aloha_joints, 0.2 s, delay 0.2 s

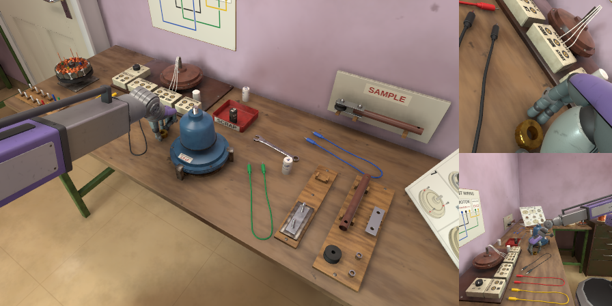R joints -9 73 159 17 -39 -28, 748 161 15, 0 0 -100, 89 45 0, 41, tips 15 20 122, 24 76 123, 6 76 123, -9 31 79, -19 33 70. Torso joints 700. Camera 220 -477 696, 59 41 -70, 56 -83 -1
[-0.160, 1.279, 0.159, 0.295, -0.678, -0.485, 0.44, 0.015, 0.020, 0.122, 0.024, 0.076, 0.123, 0.006, 0.076, 0.123, -0.009, 0.031, 0.079, -0.019, 0.033, 0.070, 0.700]

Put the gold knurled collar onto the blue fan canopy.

[-0.159, 1.278, 0.159, 0.295, -0.677, -0.485, 0.15, 0.015, 0.028, 0.121, 0.024, 0.066, 0.123, 0.006, 0.068, 0.123, -0.009, 0.031, 0.078, -0.018, 0.033, 0.071, 0.700]
